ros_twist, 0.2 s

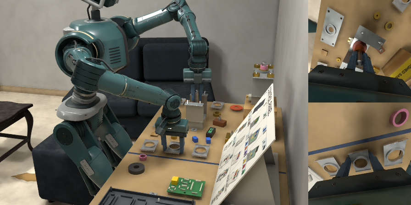R 422 -267 17, 1 17 -99, -100 1 -1, 53. L 464 -18 128, -1 0 -100, 97 24 -1, 18. Base. Camera 686 -1379 649, -27 89 -37, 96 28 -3

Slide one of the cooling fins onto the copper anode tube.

right_twist: {linear: {x: 0.001, y: 0.000, z: 0.003}, angular: {x: 0.00, y: 0.00, z: 0.00}}
right_gripper: {position: 0.043}
left_twist: {linear: {x: 0.000, y: 0.000, z: -0.006}, angular: {x: 0.00, y: 0.00, z: 0.00}}
left_gripper: {position: 0.000}
cmd_vel: {linear: {x: 0.000, y: 0.000}, angular: {z: 0.00}}
